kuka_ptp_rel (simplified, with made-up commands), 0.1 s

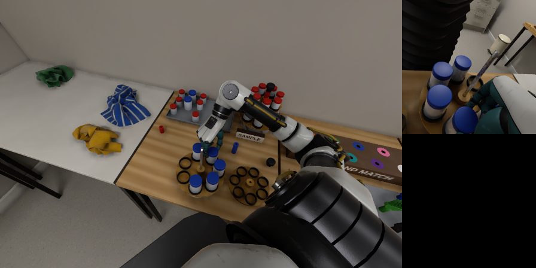R joints 8 58 119 103 -100 -52, 316 -300 114, -21 -1 -98, -4 100 0, 25, tips 15 19 124, 15 73 125, 7 44 64, -10 42 56, -22 42 51. Torso joints 316. Base. Head -37 48. Camera 81 -52 630, 49 -39 -78, -59 -80 3

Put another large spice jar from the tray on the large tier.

GRIP(31.4)
SET_thumb({thumb_x -0.1, thumb_y -1.6, thumb_z 0.1})
SET_index({index_x -0.1, index_y 3.1, index_z 0.0})
SET_middle({middle_x 0.0, middle_y -1.0, middle_z 3.0})
SET_ring({ring_x 0.9, ring_y -0.8, ring_z 2.2})
